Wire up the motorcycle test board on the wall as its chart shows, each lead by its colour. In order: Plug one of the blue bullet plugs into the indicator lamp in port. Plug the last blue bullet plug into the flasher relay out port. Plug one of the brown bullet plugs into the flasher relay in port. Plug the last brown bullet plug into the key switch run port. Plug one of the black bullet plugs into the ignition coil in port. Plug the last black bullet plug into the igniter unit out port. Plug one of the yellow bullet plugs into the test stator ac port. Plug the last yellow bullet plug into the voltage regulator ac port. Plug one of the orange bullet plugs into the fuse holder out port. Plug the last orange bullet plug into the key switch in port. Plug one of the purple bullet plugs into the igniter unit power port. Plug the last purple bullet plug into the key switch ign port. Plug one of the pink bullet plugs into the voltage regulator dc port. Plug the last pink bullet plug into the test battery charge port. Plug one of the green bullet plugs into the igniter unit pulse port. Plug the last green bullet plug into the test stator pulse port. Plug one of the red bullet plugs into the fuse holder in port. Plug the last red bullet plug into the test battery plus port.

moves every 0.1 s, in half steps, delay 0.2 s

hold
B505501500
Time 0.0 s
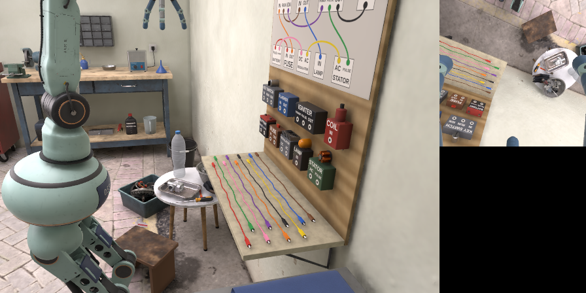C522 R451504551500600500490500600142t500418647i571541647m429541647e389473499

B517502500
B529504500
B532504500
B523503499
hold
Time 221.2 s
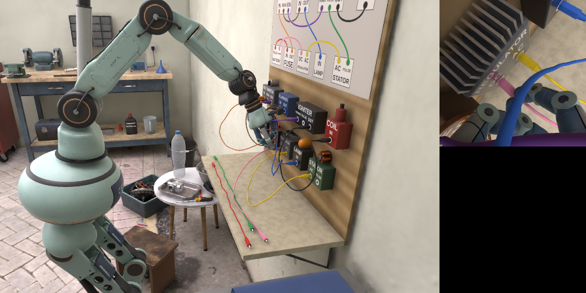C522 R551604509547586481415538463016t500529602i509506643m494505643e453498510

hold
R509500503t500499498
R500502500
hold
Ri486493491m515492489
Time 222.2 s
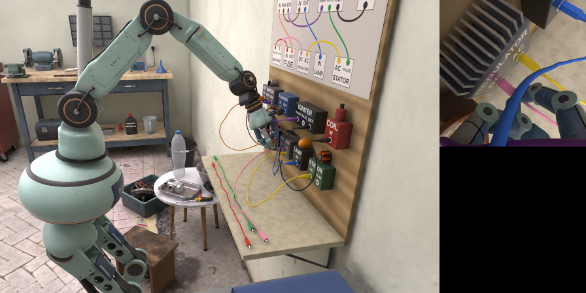C522 R551604509547586481416538463014t500528600i510505643m494504642e452498510

hold
Rt500500499i508504499m492504499
Ri510505500m489506502
Ri504502503m493503504
Ri499500503m497501504
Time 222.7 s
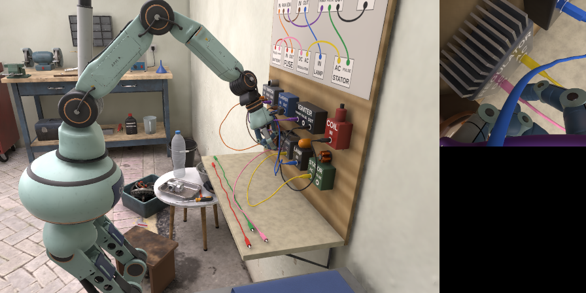C522 R552604510548586482416539462026t500528600i517509641m487508641e452498510

R500500500i495498502
Rt500500501i497499503m501499502
hold
Rt500500502
hold
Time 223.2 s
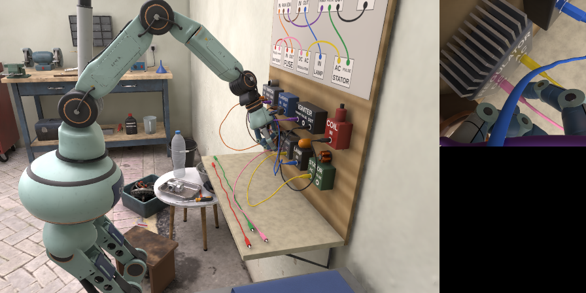C522 R551604509548586482416539462029t500528601i517510647m483510646e452498510

hold
R482488501
R460476500500498502500
R432476494499498506500
R413488487498500510500
R404498478498502512500
R400504469498504514500
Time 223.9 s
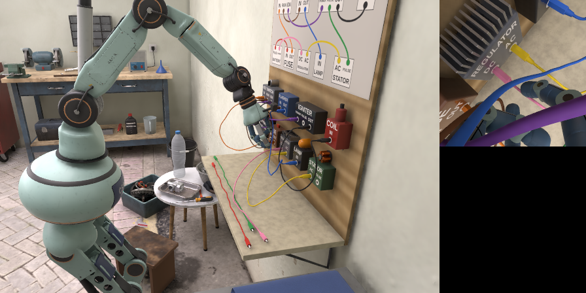C522 R541600509546587482415537461028t500528602i517510647m483510646e443490509

R403506458498506514500
R407508449498510512500
R423506433498518510500
R443504416499528506500
R465500406500534500500
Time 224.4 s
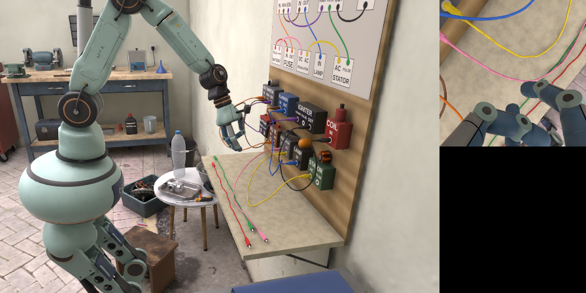C522 R515601498536591478410527466029t500528602i517510647m483510646e430482504

R481498406500538498500
R490498406499538496500
R494498410497538494500
R497498413497538492500
R499500415499538492500
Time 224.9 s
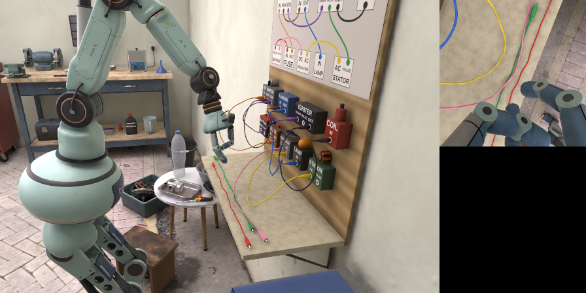C522 R507601473528591468404529496028t500528602i517510647m483510646e429481499

R502504421499536492500
R506508422498538490500
R511512429498538488500
R515518439498536488500
R523526452500534488500
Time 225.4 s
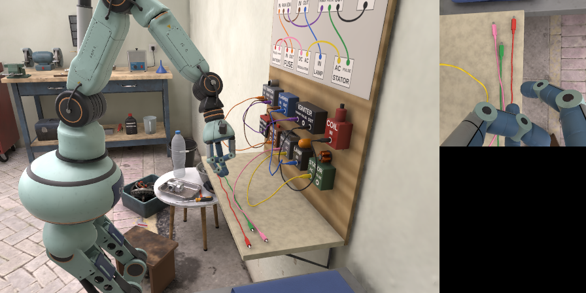C522 R507602450522588459412536530028t500528602i517510647m483510646e435485492

R530532461502534486500
R534536469502534486500
R536538472500534484500
R538542474499534482500
R539542478501532482500
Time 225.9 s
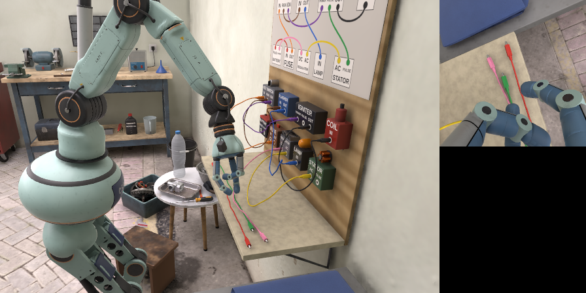C522 R514610438519586453431545557029t500528602i517510647m483510646e447494487

R539542480501530482500
R539542480501530480500
R536538482501528482500
R532532485502524484500
R523522490500516488500
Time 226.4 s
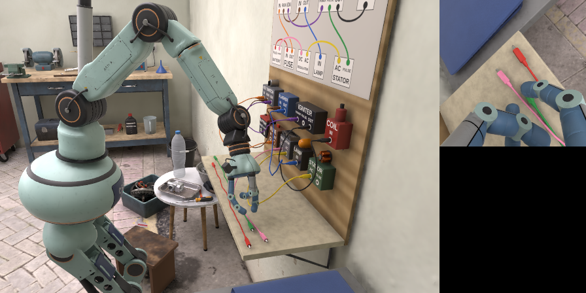C522 R525621432519584449460554574029t500528602i517510647m483510646e459506483

R517516493500512490500
R508508497
hold
R500500500
hold
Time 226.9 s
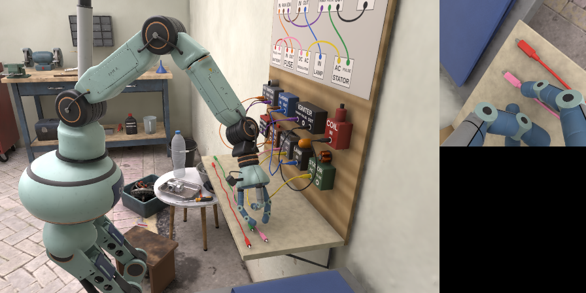C522 R530626430519583447474556578028t500528602i517510647m483510646e462510483

R500502498
R501508492500498500500
R502516486500496500500
R504524483
R504526487500498502500
R501526494
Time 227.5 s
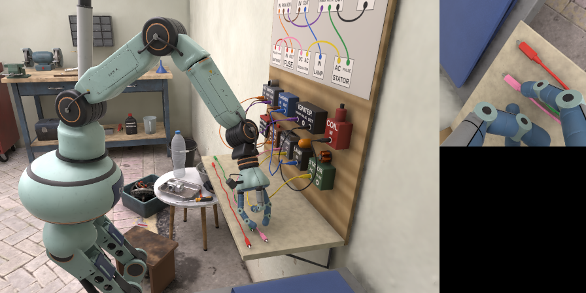C522 R530629428520583447472556578028t500528602i517510647m483510646e463512481

R500520498500498502500
R500512500
Ri501502501m500502501
Ri501505502m500505502
Ri501508503m500507503
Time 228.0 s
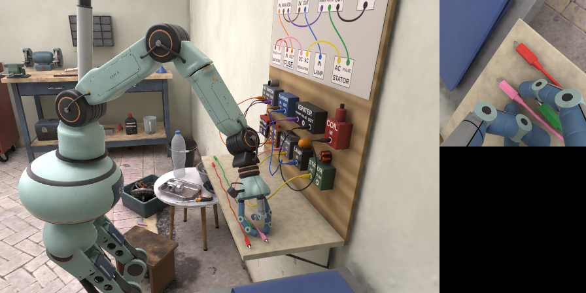C522 R530633427520583448470556577027t500528602i516507646m483507646e465515480

Ri490500500m510500500
Ri483496493m516495493
R500510498
Ri494499496m507499496
Ri496502498m505502498
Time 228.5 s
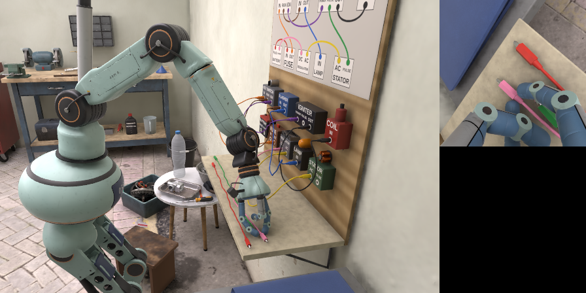C522 R530633427520583448470556578016t500528602i508505644m491505644e465515480

Ri496502499m505502499
Rt500500499i494501498m506501498
hold
hold
hold
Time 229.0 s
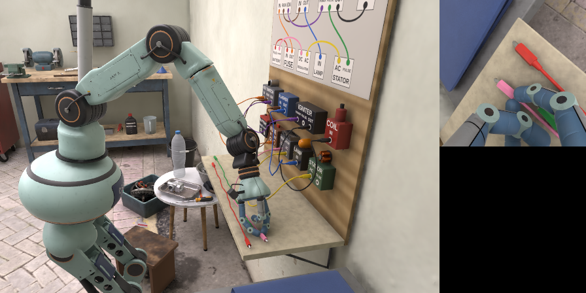C522 R530634427520583448470556578016t500528601i508505644m492505644e465516480

R498484502500500498500
R493466505499496496500
R480452513501488494500
R465446524507480493500
R452442532511472490500
R445442537513468490500
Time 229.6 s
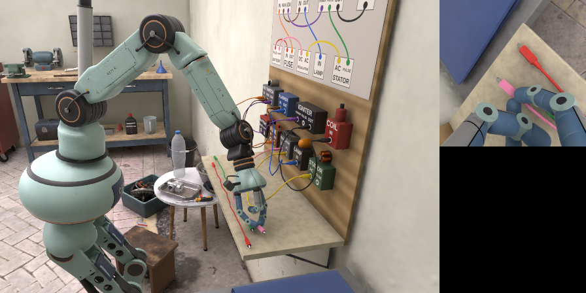C522 R526624430528583451466556576016t500528601i508506644m492506644e457505481

R442446545517468491500
R443448553519470493500
R441454566519470495500
R443464578518468497500
R448474585518468499500
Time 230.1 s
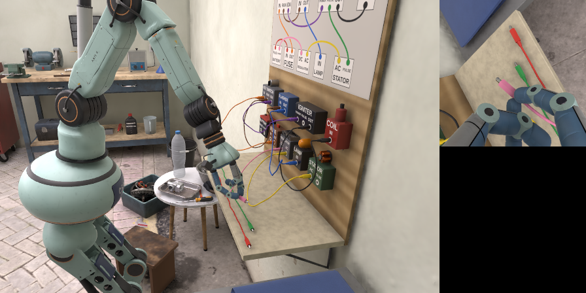C522 R512609444545585474449549571016t500528601i508506644m492506644e436487485

R455484590517470504500
R460488595517470505500
R460490597517468505500
R462490597515468506500
R464490597513468506500
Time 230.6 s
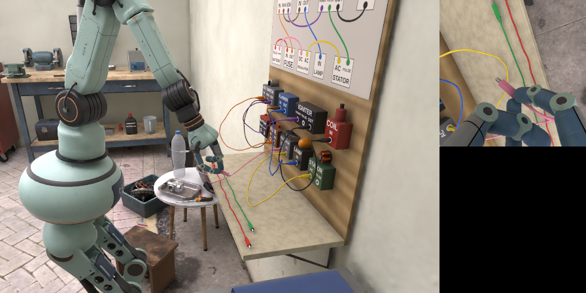C522 R500603470548588501429538560016t500528601i508506644m492506644e423479492

R467490600513466506500
R471492600513466508500
R479492600513464508500
R487494601511464506500
R497496602509464505500
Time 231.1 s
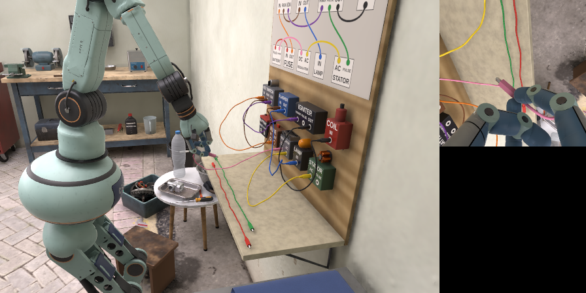C522 R491601497538589524412527538016t500528601i508506644m492506644e416476498

R508500604509464503500
R520502606508466501500
R532504602506468497500
R545504594505474495500
R559506592505478493500
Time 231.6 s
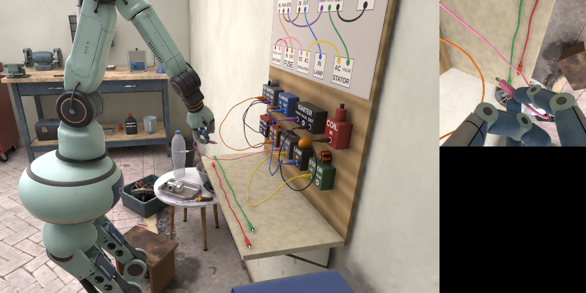C522 R494601525526588539404524511016t500528601i508506644m492506644e422478501

R575506578505482491500
R587506566504486489500
R596506548506492489500
R602506533504498487500
R595504524504500487500
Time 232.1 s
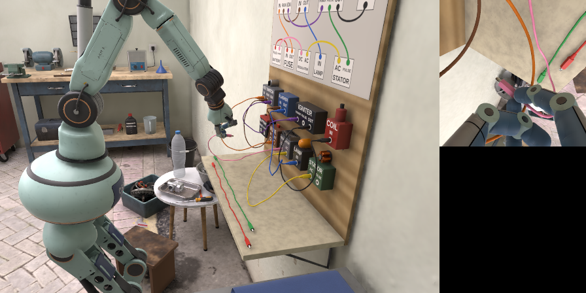C522 R514603544526585545405531497016t500528601i508506644m493506644e438486507

R580502520502500488500
R563502515502500490500
R544502509
R525500504501500496500
hold
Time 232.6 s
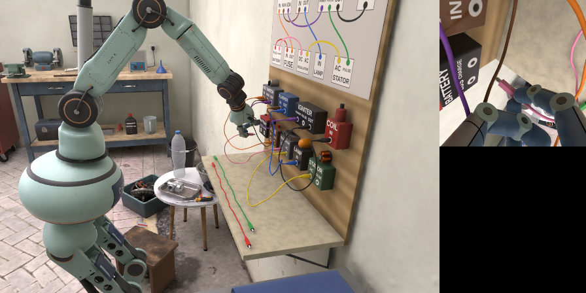C522 R533604549532582547407538497016t500528601i508506644m493506644e448494509

hold
hold
hold
hold
hold
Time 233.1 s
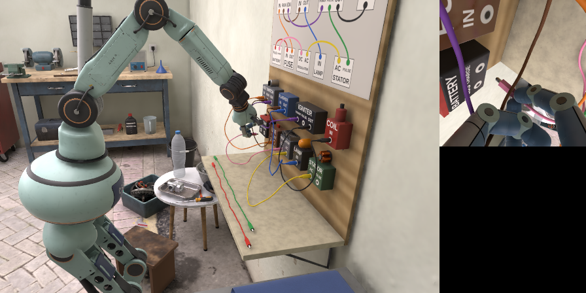C522 R534604549533582547408539497016t500528601i508506644m493506644e449495509

hold
R507498503501504496500
R513498504502508490500
R517498504502508490500
R517498504501506492500
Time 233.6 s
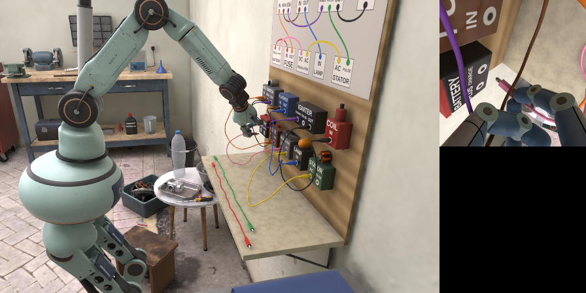C522 R535603549537580547409542500016t500528601i508506644m493506644e448494509

R515500504
R513500504
R512498502
R512498502
R512498502
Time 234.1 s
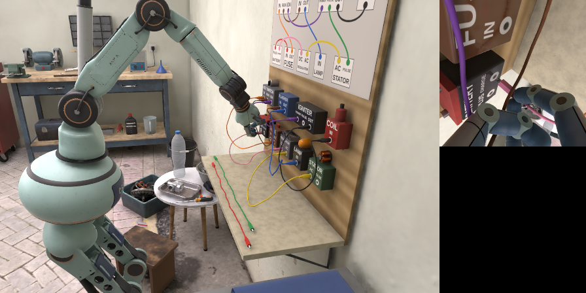C522 R539603550541578546411546502016t500528601i508506644m493506644e450495510

R512498502
hold
hold
hold
Rt500501501i492490495m508491495
Rt500500499i487487490m513488490
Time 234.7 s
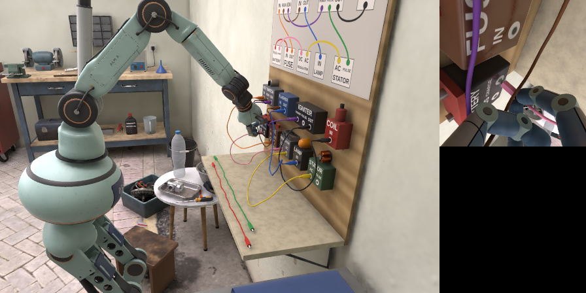C522 R541603550541579546411546502019t500528601i507510644m492509645e450496510

R506500501
Ri487491490m513491490
Rm514493491
Rm514494491
Rt500500501i488494492
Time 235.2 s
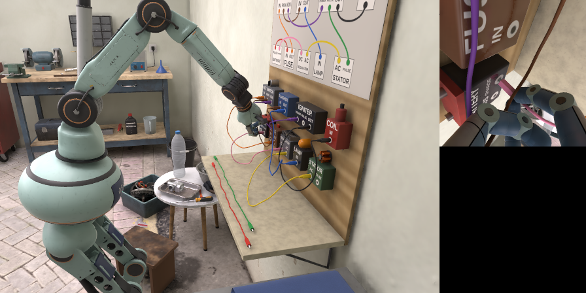C522 R541603551541579546411545502015t500528600i507505643m492505644e450496510

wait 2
R514500502
R519498503
R523498503
R527500504
R525500504
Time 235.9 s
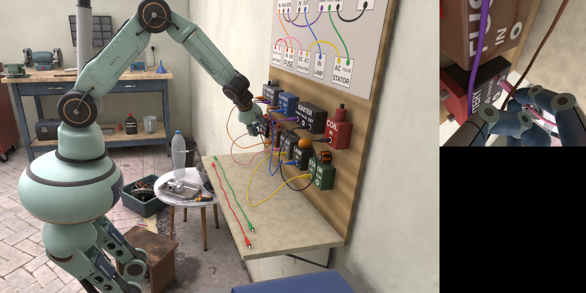C522 R542602551541579546411545502017t500528601i508508644m492507644e451497510

R521498503
R519498503502502498500
R517500504
R509500503t500500501
R502502502
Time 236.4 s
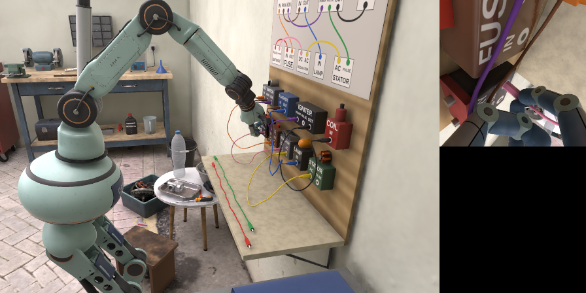C522 R543602551541579547411545502021t500528601i508512644m493511644e452498510

R502502502
Ri487490492m513491491
R506498501
hold
Rt500500498i502501498m497502498
Ri507504499m493504499
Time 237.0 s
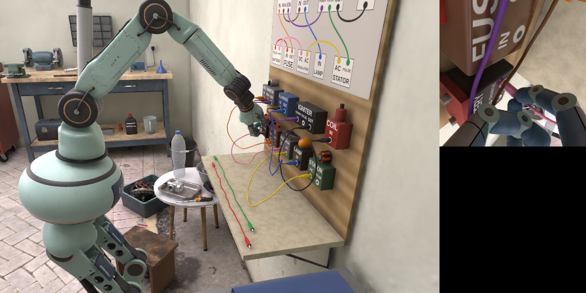C522 R542603551541578546411545502017t500528602i508508644m493507644e451497510

Rt500500499
Rt500500501i508504499m492504499
Ri506502502m493503502
Rt500500502i503499503m496500503
Ri500497503m499498503
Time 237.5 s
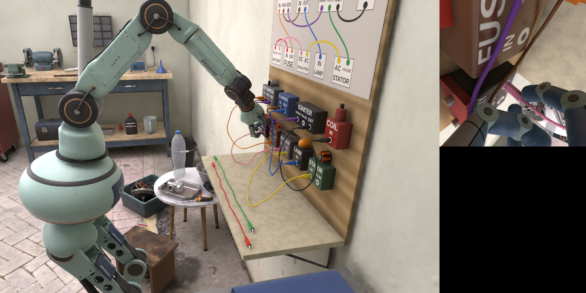C522 R543603551542578546411546503030t500528601i516513643m484512642e452497510

Ri499497502m501498502
hold
Ri499499501m501499501
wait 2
R486488490
R467476481498500502500
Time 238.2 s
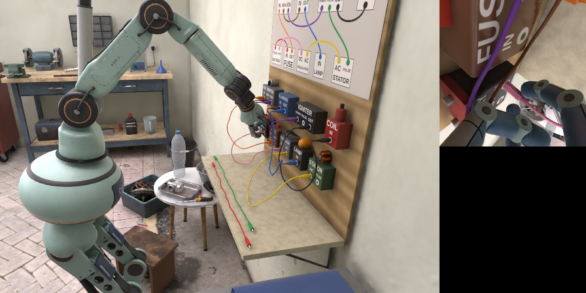C522 R543603551542578546411546503029t500528603i517510647m483510646e452497510

R444474476496496503500
R423480473494490503500
R411488475492484503500
R406494478490478503500
R417504484490472502500
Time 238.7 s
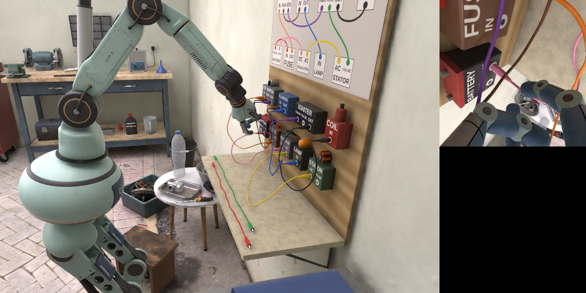C522 R529597545539580546411545497028t500528602i516510647m484510646e440488507

R430510491490466498500
R447514498489464496500
R462516504491466495500
R473520506493466495500
R479520507493464495500
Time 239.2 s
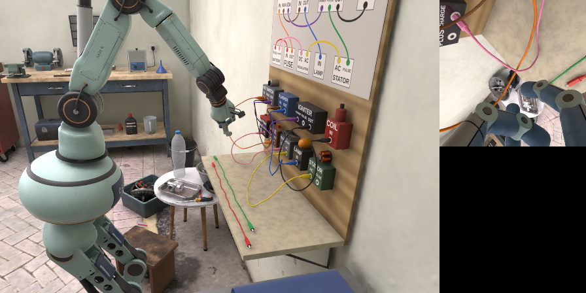C522 R510599543528584547417545468028t500528602i516510647m484510646e433484506

R483520509495466493500
R485520510497466492500
R485520510497466492500
R487522510497466492500
R487522510497466490500
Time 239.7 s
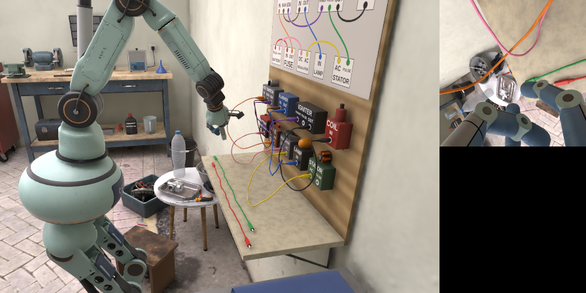C522 R504605545517585550434548442028t500528603i516510647m484510646e437486506

R487522510498466490500
R490522512499466492500
R492524511501466492500
R491526509500466490500
R493526509500468490500
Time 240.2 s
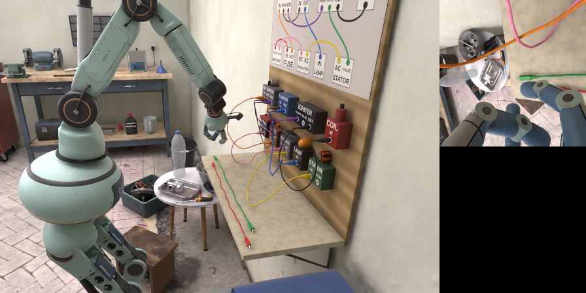C522 R501611548507585552461550423028t500528602i516510647m484510646e443490508

R495526509501468492500
R497530507503466491500
R500532502504466489500
R502532498502468490500
R501528496502472490500
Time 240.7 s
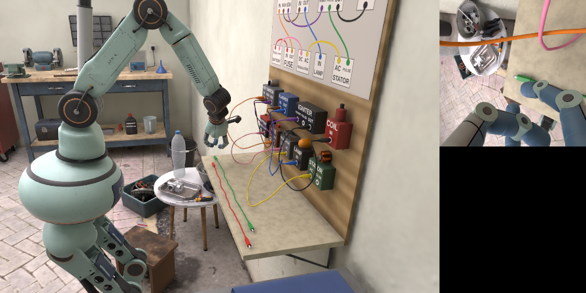C522 R499619551498584554492554416028t500528602i516510647m484510646e451496509

R503526493503476491500
R503520493503482493500
R503514495503488495500
R502506498502494498500
hold
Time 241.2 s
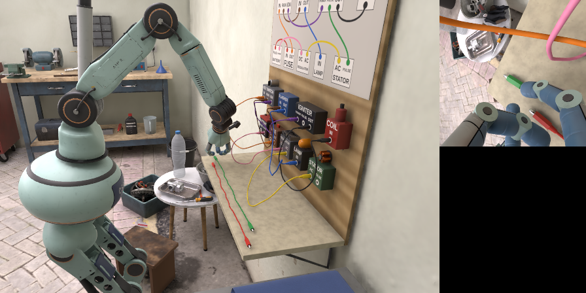C522 R500626549492583555516556418028t500528603i516510647m484510646e456502509

hold
hold
R501510508498492500500
R500520514498486502500
R500526514499486504500
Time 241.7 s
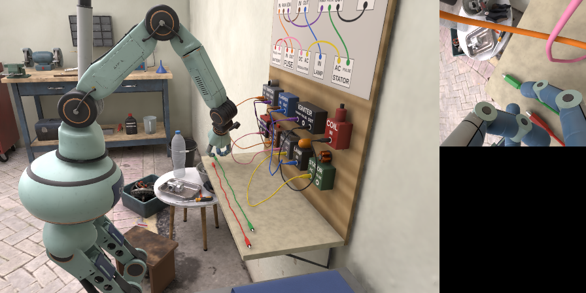C522 R500627550490583555519555419028t500528603i516510647m484510646e457503509

R502528512499490504500
R501526506500494502500
R500522502500498502500
R500514500
Ri501504502m499503502
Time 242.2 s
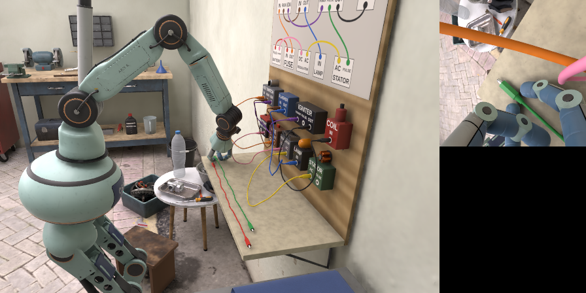C522 R500633552483583553524556421026t500528602i516507646m484508646e462509511

Ri502508503m498507503
Ri503512504m498510504
Ri489502500m511501500
Ri484498494m516497494
R498510502
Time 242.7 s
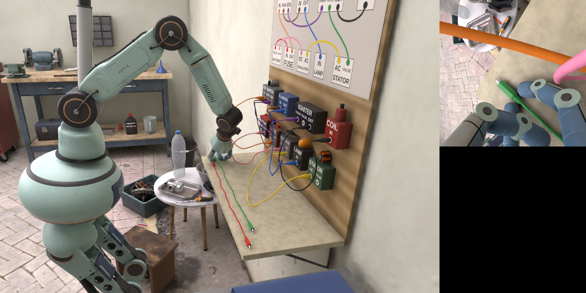C522 R500633552483583553524556420025t500528602i515507646m485507646e462509511

Ri494500498m506500497
Ri496503500m505503499
Ri497503500m504503500
Rt500500499i498503500m505503499
hold
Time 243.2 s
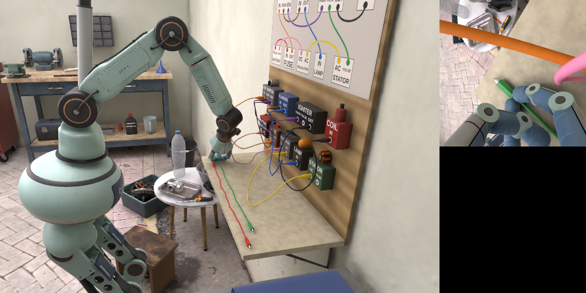C522 R500634552483583553524556420015t500528603i508504644m491504644e463510511

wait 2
R500486500500504498500
R498468500500508498500
R498456498498516500500i495500499m506500498
R497454496496526503500t500500501i492499497m508498496
R497454492497532505500i490498496m510497495
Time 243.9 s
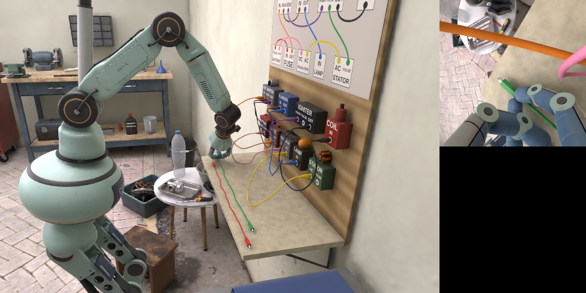C522 R500628552487584553519555419017t500528602i509507645m493507644e458504511

R499454492496534503500i489498495m511497495
R500440490497534496500t500500498i488498495m512497494
R502428488496532488500i487498494m513497493
R506418485497528478500m514497493
R508416485496524472500
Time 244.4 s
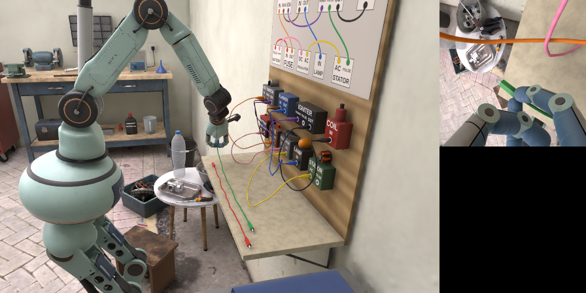C522 R500613549506585552494553415016t500528601i508507645m494507645e444491508

R509416480493522471500
R512418476493520471500
R517424467493522471500
R522432458494524473500
R525442450492526477500
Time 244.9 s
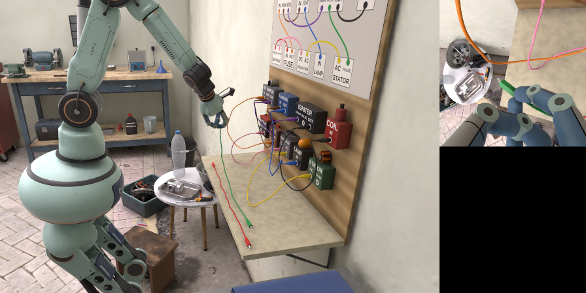C522 R504590543540581543490551414016t500528600i508506646m494507645e419477505

R529448439491528479500
R534456430489530481500
R539460423489532483500
R538466421490534485500
R542468417490534485500
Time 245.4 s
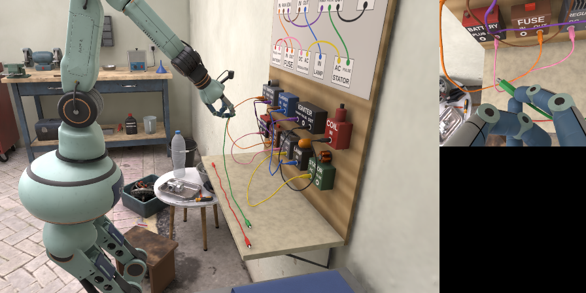C522 R513576525563574523476547415016t500528600i508506646m494507645e407474502

R545468414488534486500
R545468412488536488500
R545468412488536490500
R545470412487536494500
R550474417487536496500
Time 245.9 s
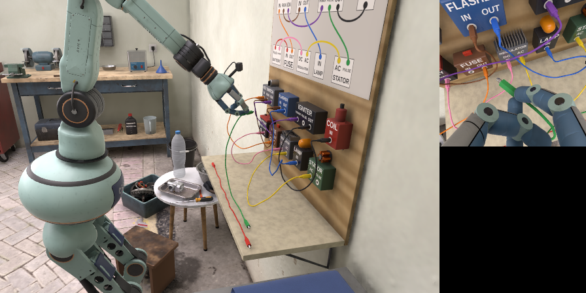C522 R525567500575566493455543422016t500528600i508506646m494507645e408474502

R557482422487538496500
R564496431488538498500
R568508443490536502500
R567520459490534503500
R557526475491528505500
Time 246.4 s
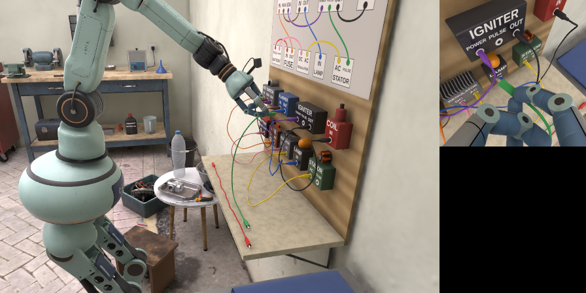C522 R540564479568563463431536437016t500528600i508506646m494507645e423479502

R543526487495520505500
R531522493497514505500
R516512498498508502500
R506504499
hold
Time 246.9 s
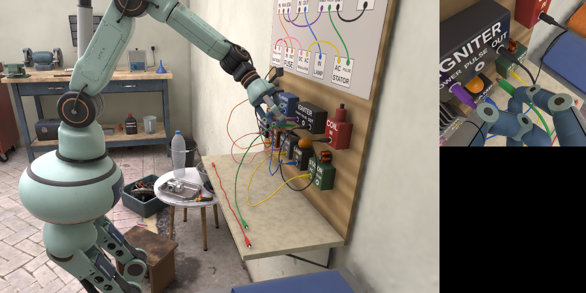C522 R550569474557564449420530449016t500528600i508506646m494507645e438486503

hold
hold
hold
R507498507501502494500
R512496512500502490500
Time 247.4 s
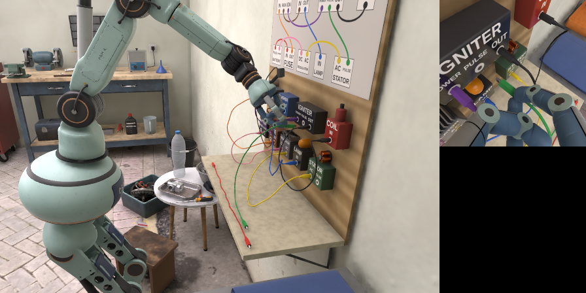C522 R550569474557564449420531449016t500528600i508506646m494507645e438486503

R516498512500502490500
R517500507503502491500
R517500505
R515498504
R512498502
